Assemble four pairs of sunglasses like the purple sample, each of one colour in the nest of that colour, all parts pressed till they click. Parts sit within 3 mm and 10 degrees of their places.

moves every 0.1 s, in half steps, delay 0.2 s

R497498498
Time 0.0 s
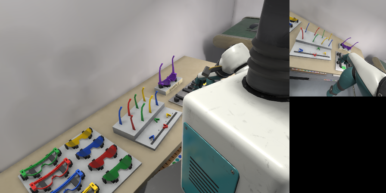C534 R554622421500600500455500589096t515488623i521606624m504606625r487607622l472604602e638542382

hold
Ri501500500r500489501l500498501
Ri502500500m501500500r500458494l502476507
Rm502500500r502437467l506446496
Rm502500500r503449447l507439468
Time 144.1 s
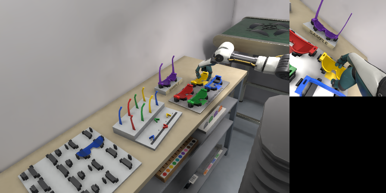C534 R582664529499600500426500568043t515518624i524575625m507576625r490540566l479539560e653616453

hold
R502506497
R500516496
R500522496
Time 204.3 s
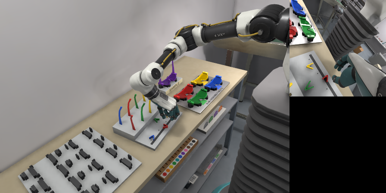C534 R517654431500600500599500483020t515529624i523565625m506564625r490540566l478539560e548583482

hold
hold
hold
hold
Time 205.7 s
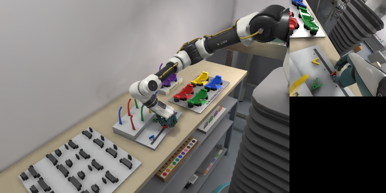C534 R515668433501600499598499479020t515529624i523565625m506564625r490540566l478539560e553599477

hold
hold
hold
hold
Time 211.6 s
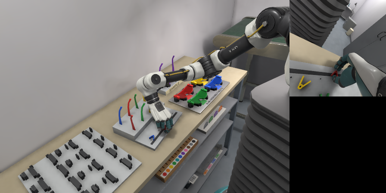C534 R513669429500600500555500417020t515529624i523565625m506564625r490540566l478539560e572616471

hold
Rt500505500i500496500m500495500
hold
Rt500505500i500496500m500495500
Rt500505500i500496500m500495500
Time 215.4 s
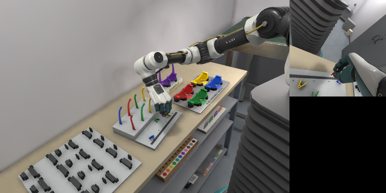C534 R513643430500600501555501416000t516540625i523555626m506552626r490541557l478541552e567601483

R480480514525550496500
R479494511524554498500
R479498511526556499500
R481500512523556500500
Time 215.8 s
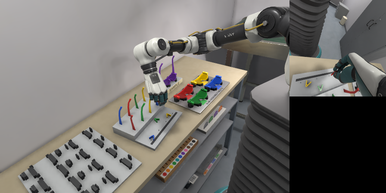C534 R510633433504599516528514405000t516540625i523555626m506552626r490541557l478541552e565593487

R480498509520556502500
R480498509519556504500
R480498507518556506500
R478498506514556508500
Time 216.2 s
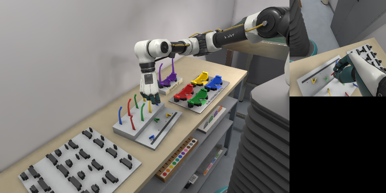C534 R505633436514595529487530406000t516540625i523555626m506552626r490541557l478541552e565595486

R478496506511558509500
R478496506508558510500
R479496504507558511500
R479498504505558515500
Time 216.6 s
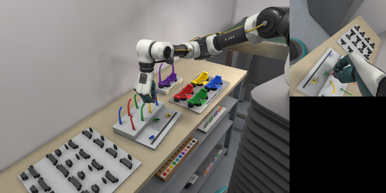C534 R501633438523593530447538424000t516540625i523555626m506552626r490541557l478541552e566599484

R479498504504558516500
R479496504501556517500
R479496504499556518500
R479498504495556520500
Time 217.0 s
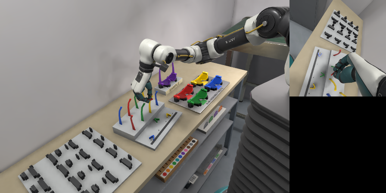C534 R496633439526594523417533456000t516540625i523555626m506552626r490541557l478541552e567603481

R478498506494556522500
R480496507493554524500
R481496505493552524500
R482496503493550524500
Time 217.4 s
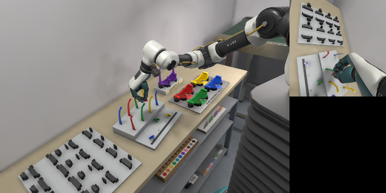C534 R490633440518598510402519494000t516540625i523555626m506552626r490541557l478541552e569608478

R485498502495542520500
R490498501497526512500
hold
hold
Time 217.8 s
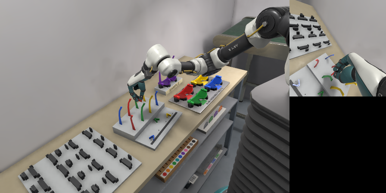C534 R486633441503600500405503530000t516540625i523555626m506552626r490541557l478541552e572615472

hold
B498501496
B493503484
B485505469
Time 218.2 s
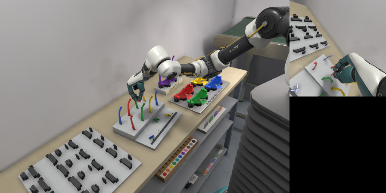C534 R485633442501600500406502534000t516540625i523555626m506552626r490541557l478541552e572617471

B477508454
B472511443
B468513435
B467513432
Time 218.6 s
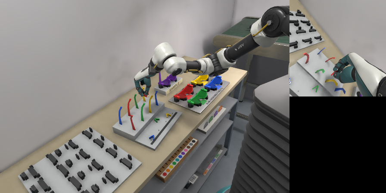C534 R496633455502600500409502542000t516540625i523555626m506552626r490541557l478541552e586616477

B467513432
B470512438
R498498496 B475510449
B481508461
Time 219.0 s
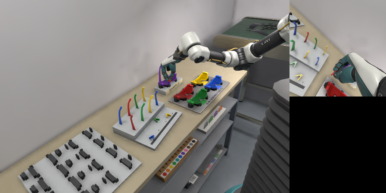C534 R529632483501600499419502559000t516540625i523555626m506552626r490541557l478541552e619617486

B488505475
hold
hold
R499522509502498504500 B500500500
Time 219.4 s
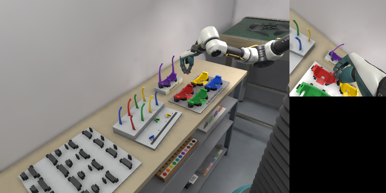C534 R551632496501600499427501569000t516540625i523555626m506552626r490541557l478541552e641617487

R510542515505494508500
R514566511503494507500
R511584504502496504500
R505592499
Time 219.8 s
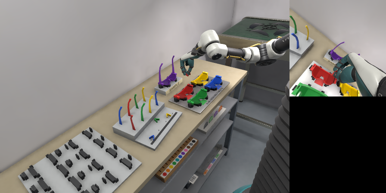C534 R551638498499600501426499567000t516540625i523555626m506552626r490541557l478541552e647615490

R499584497
R497564498
R498542499
R501520498
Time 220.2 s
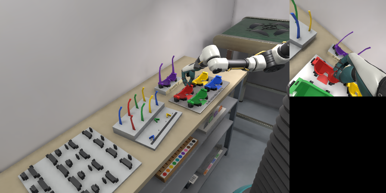C534 R552656499497600501425497566000t516540625i523555626m506552626r490541557l478541552e652623483

hold
hold
hold
hold
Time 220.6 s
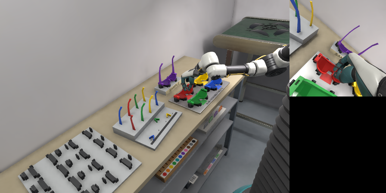C534 R552663499497600502425497566000t516540625i523555626m506552626r490541557l478541552e652625479

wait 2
R492498493
R486500489500498500500
R487504487500496500500
R491506492
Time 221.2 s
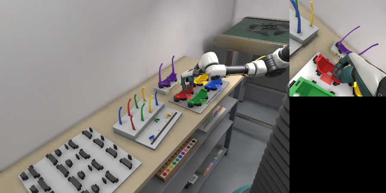C534 R551663498497600502425497566000t516540625i523555626m506552626r490541557l478541552e652626479

R496508495
R499510497
R501508498
hold
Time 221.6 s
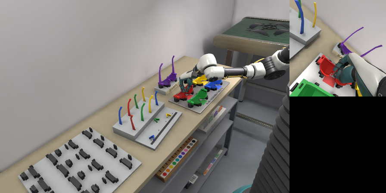C534 R549664497497600502424497565000t516540625i523555626m506552626r490541557l478541552e650627476

hold
R501494498
R503484499
R501484498
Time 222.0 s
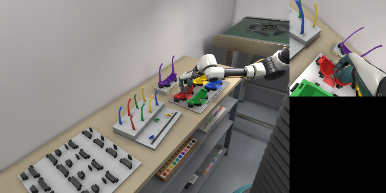C534 R549664497497600502424496565000t516540625i523555626m506552626r490541557l478541552e649628475

Rt500508497m500495497r500501500
hold
hold
R501496498
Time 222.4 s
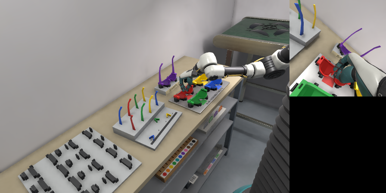C534 R549663497497600501424497565000t516540625i523555626m506552626r490542557l478541552e649627477

hold
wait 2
R501504498500498500500
R502510497
R502512497
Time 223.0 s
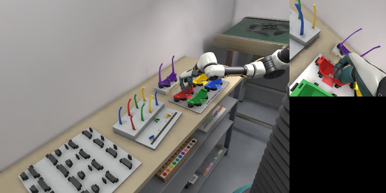C534 R549663497497600501424497565000t516540624i523555626m506552625r490542557l478541552e650627477

R499510497
R499506497
hold
R501498498501500498500
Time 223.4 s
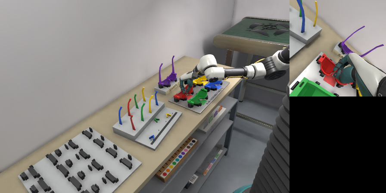C534 R549666497497600501423497564000t516540624i523555626m506552625r490542557l478541552e650628476

hold
hold
Rt500506498i500497499m500496499
Rt500502500i500499500m500499500
Rt500499500i500501500m500501500
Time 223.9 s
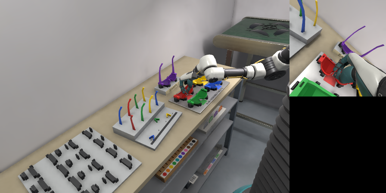C534 R549666497498600502423497564000t516540624i523555626m506552625r490542557l478541552e650628475

Rt500497500i500503500m500503500
Rt500495500i500505500m500505500
Rt499490500i500509500m500511500r500498503l500499503
Rt499489500i500506500r500497504
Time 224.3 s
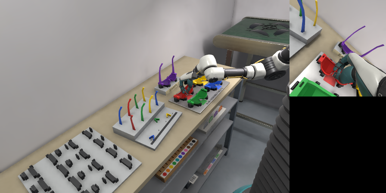C534 R549666497498600502423497564002t516539624i524557626m506554626r490542557l478541552e650628475

Rt499489500i500503500m500505500r500499506
Rt498489501i500499500r500500505l501498503
Rt499497501l501498503
Rt500503500r500500502
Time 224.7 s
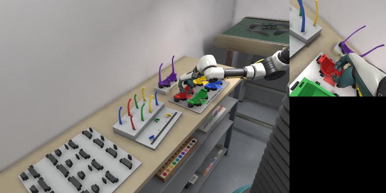C534 R549666497498600502423497564020t515528624i524564626m506563626r490540562l478540555e650628475

R500490500r500500502l500500502
R500484500r500500501
R499478497t500502500
R500474496l501501501
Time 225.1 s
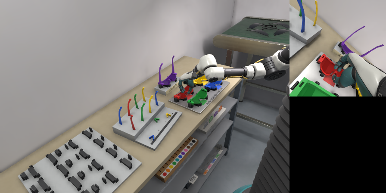C534 R549665497498600502423497564018t515529624i524562626m506563626r490540566l478538558e650628475

R499480497
hold
hold
hold
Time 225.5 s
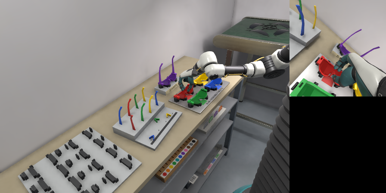C534 R549661497498600502423497564017t515531624i524562626m506563626r490540566l479539559e649627477

hold
R488496509498504499500
R477498519498506496500
R480506514498506496500
R492514505
R500516500
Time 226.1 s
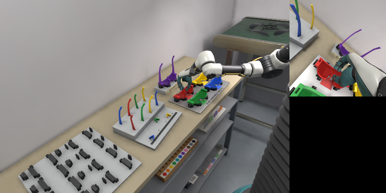C534 R547661499499600500425499566017t515531624i524562626m506563626r490540566l479539559e646626477

R505520499
R508528498
R508534498
R507534500
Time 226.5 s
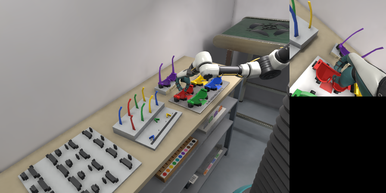C534 R546663500499600500425499567017t515531624i524562626m506563626r490540566l479539559e644626476

hold
Rt500497502
hold
Rt500497502
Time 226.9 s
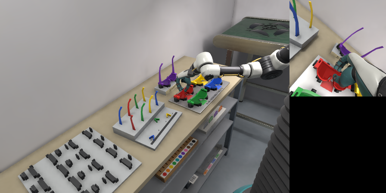C534 R546663499499600500425499566015t515533623i524562626m506563626r490540566l479539559e644626476

Rt500496502
R504532500
R502522501
R502510501
R501500503t500496501
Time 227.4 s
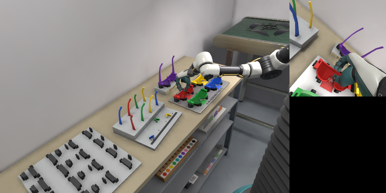C534 R546663500499600500425499566015t515532624i524562626m506563626r490540566l479539559e644626476

R503490502
R512486507t498498500
R518484513t499500500
R514488511t500502499
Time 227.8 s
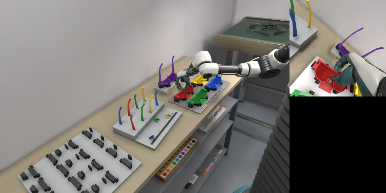C534 R546663501500600499426501567019t516529625i524562626m506563626r490540566l479539559e644626477

hold
Rt500502499
hold
hold
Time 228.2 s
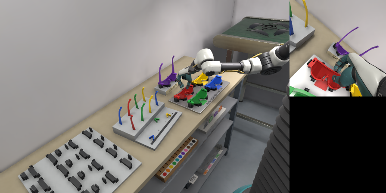C534 R548661503500600500426500567018t515530625i524562626m506563626r490540566l479539559e647624481

hold
R500468496t500498500i500502500m500502500
R496440491
R486420473500506500500t500499500
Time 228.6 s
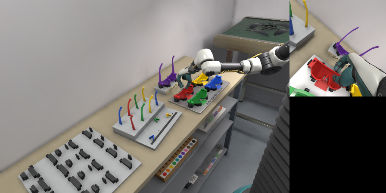C534 R548661503500600500426500567017t515531624i524562626m506563626r490540566l479539559e647624481

R471420450500510500500
R454440421501516498500
R443468401501520498500
R435486390501520498500
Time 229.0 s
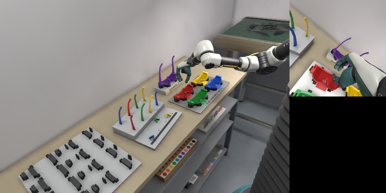C534 R545646498499600500428499570020t515529624i524564626m506565626r490540566l479539559e640623479

R435494390500520500500
R437498391500522500500
R442502394500522500500
R450518408500518500500
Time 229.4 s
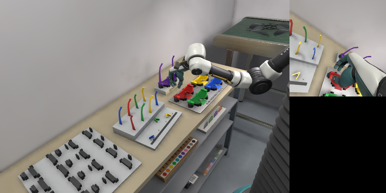C534 R532642476500600500440500580020t515529624i524564626m506565626r490540566l479539559e619628447

R462538431500512500500
R480550460500508500500
R494548483
R501530494
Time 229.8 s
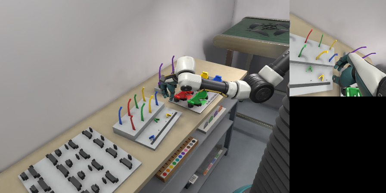C534 R520647456501600500451500587020t515529624i524564626m506565626r490540566l479539559e609622427

hold
hold
hold
hold
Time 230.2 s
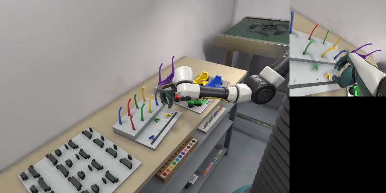C534 R519654454501600500452500588020t515529624i524564626m506565626r490540566l479539559e609623426

R498520499
R497544498502502501500
R500552500502504501500
R501548498499502502500
R503540499
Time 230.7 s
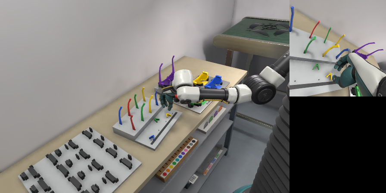C534 R518659454500600500453500588020t515529624i524564626m506565626r490540566l479539559e610623426

R504526498
R502512497
hold
hold
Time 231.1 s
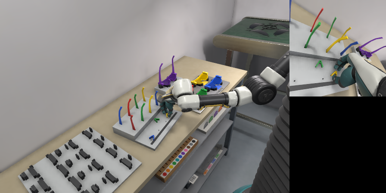C534 R518668454500600500454500589020t515529624i524564626m506565626r490540566l479539559e611624426

hold
Ri500500499
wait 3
Rt500505500i500497501m500494500
hold
Ri500496500
Rt500504500i500494500m500494500
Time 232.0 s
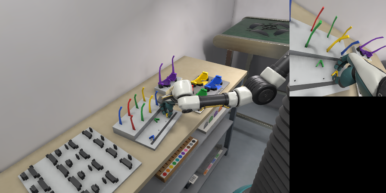C534 R518669454500600500454500589019t515530624i524564625m506564626r490540566l479539559e611624426

Rt500504500i500494500m500494500
Rt500504500i500494500
Rt500505500i500493500m500499499
Rt500506500
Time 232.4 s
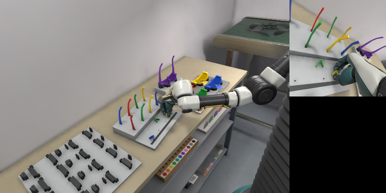C534 R518669454500600500454500589007t515535624i524558626m506557626r490540566l479539559e611624426

Rt500507499
Rt500505498i499495498m500496499
Rt501509497i498493497m500493498r500500498l500500498
Rt501510497i498492497r500500497
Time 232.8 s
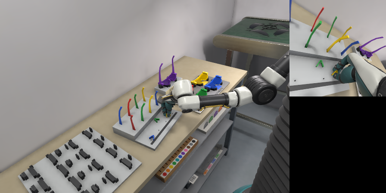C534 R518669454500600500454500589003t515538625i525554627m506557626r490540566l479539559e611624426

Rl500500497
Rr500500497
R503496499r500500497l501501498
R503484499l501501498
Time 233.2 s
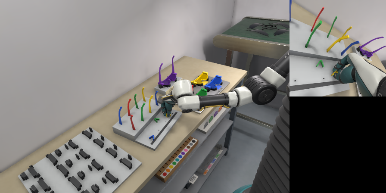C534 R518669454500600500454500589000t515538625i525552626m506554625r490540564l479539557e611624426

R503468499t501508497r500500497l500501498
R501460498r500501498l500500498
R501464498l500501498
R501476498r500501499
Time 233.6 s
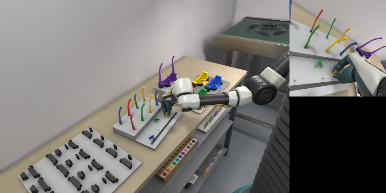C534 R518666454500600500454500589000t514539625i525552626m507554626r490540561l479540554e611624426

hold
hold
hold
hold
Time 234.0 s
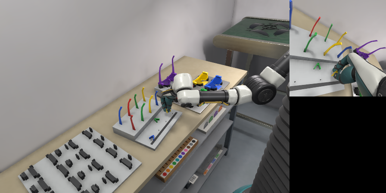C534 R518661454500600500454500589000t514538624i525551626m506554625r490541559l479541553e610623426

R503466499
R503432502500498500500
R505402512500492500500
R509388531501482498500
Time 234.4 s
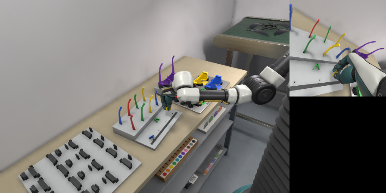C534 R518657454500600500453500588000t514539624i525551626m506554625r490541559l479541553e610623426

R515392558501466498500
R523410583500454500500r500501499
R527440600498446499500
R526464606498442499500t502509497
